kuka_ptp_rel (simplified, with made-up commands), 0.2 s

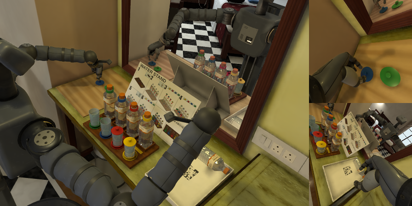R joints 97 86 -63 87 109 -92 -28, 441 -501 312, 0 0 -100, 82 57 0, 24, tips 15 20 124, 15 74 126, 6 44 74, -10 40 66, -22 39 60. L joints 82 48 -91 83 49 -75 82, 655 356 54, 0 1 -100, -77 -64 0, 13, tips 15 -27 125, 15 -67 126, 7 -44 74, -10 -41 66, -21 -39 59. Torso joints 641. Base. Camera -126 -820 966, 59 53 -62, 71 -70 7

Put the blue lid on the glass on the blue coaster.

R: PTP_REL {A1 0.01, A2 0.08, A3 0.01, A4 0.05, A5 0.04, A6 0.01, A7 -0.02}
L: PTP_REL {A1 -1.26, A2 -0.27, A3 -0.11, A4 -0.47, A5 -0.89, A6 0.99, A7 0.66}
L: GRIP(8.8)
L: SET_thumb({thumb_x 0.0, thumb_y -4.9, thumb_z 0.0})
L: SET_index({index_x 0.6, index_y 6.7, index_z 0.1})
